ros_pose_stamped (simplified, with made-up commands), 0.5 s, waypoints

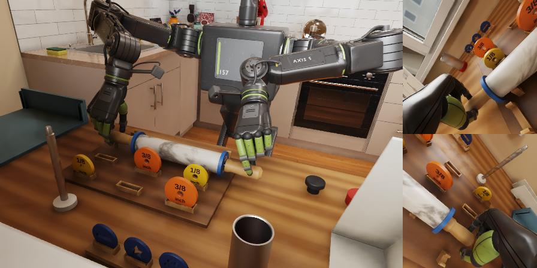R 527 -201 48, -27 -14 -95, 96 0 -27, 22, tips 15 21 124, 15 73 125, 7 44 74, -10 40 66, -21 39 59. L 526 161 50, 16 28 -95, -99 -2 -17, 9, tips 15 -31 123, 15 -66 125, 7 -45 63, -10 -43 56, -22 -42 51. Camera 1047 241 378, -84 -32 -44, -38 92 4
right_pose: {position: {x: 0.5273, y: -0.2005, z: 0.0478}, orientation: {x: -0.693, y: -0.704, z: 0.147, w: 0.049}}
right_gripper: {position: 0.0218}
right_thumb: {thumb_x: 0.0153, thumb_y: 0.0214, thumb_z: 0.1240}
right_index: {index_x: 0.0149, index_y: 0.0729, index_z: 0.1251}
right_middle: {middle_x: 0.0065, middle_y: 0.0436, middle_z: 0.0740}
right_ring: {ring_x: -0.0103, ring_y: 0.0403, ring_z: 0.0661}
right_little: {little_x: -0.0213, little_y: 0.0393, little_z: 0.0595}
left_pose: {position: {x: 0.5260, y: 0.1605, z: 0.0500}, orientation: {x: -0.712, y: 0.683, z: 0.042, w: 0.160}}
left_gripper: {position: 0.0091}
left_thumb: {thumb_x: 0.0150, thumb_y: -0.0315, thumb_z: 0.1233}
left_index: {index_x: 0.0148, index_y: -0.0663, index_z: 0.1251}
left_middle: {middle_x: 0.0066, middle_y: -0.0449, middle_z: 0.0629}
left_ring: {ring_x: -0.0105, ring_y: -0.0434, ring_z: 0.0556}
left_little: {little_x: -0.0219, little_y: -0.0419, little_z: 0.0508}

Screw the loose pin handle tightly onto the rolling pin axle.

right_pose: {position: {x: 0.5246, y: -0.1993, z: 0.0470}, orientation: {x: -0.707, y: -0.698, z: -0.015, w: -0.109}}
right_gripper: {position: 0.0164}
right_thumb: {thumb_x: 0.0153, thumb_y: 0.0254, thumb_z: 0.1240}
right_index: {index_x: 0.0149, index_y: 0.0690, index_z: 0.1251}
right_middle: {middle_x: 0.0065, middle_y: 0.0436, middle_z: 0.0741}
right_ring: {ring_x: -0.0104, ring_y: 0.0403, ring_z: 0.0661}
right_little: {little_x: -0.0210, little_y: 0.0393, little_z: 0.0596}
left_pose: {position: {x: 0.5301, y: 0.1602, z: 0.0444}, orientation: {x: -0.638, y: 0.692, z: 0.313, w: -0.128}}
left_gripper: {position: 0.0000}
left_thumb: {thumb_x: 0.0179, thumb_y: -0.0501, thumb_z: 0.1173}
left_index: {index_x: 0.0183, index_y: -0.0462, index_z: 0.1188}
left_middle: {middle_x: 0.0066, middle_y: -0.0450, middle_z: 0.0629}
left_ring: {ring_x: -0.0107, ring_y: -0.0437, ring_z: 0.0554}
left_little: {little_x: -0.0212, little_y: -0.0409, little_z: 0.0514}
